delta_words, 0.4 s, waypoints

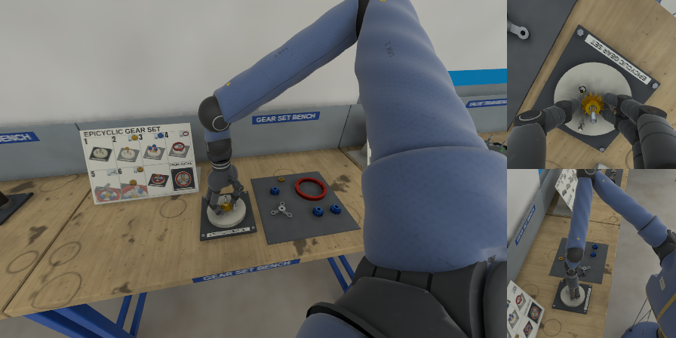R -103 537 492, 0 100 0, -76 0 -64, 37, tips 0 -30 176, 15 29 178, -15 30 178. Head -33 37. Camera 587, 0 60 80, 100 0 0

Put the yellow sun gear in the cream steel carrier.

R left 1 up 30 tipaway 0 open 1t500500500i500501500m500501500 E501500
